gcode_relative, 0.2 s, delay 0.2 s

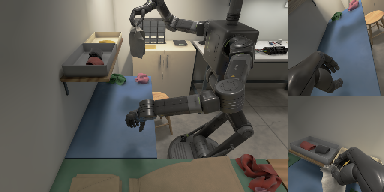R 518 -143 1302, 17 54 -83, 96 9 26, 1, tips 17 43 121, 21 59 125, 4 59 124, -13 55 122, -27 58 110. L 504 363 913, 2 -4 -100, -50 86 -5, 25, tips 15 -27 124, 21 -66 126, 4 -67 125, -13 -67 122, -27 -69 109. Base. Camera 480 1033 1538, -1 -84 -55, -100 1 0

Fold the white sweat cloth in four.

T1 G91 G1 X8.3 Y-16.6 Z29.3 A-0.2 B-1.8 C0.1 S0.0
T2 G91 G1 X0.0 Y0.0 Z0.0 A0.0 B0.0 C0.0 S24.7
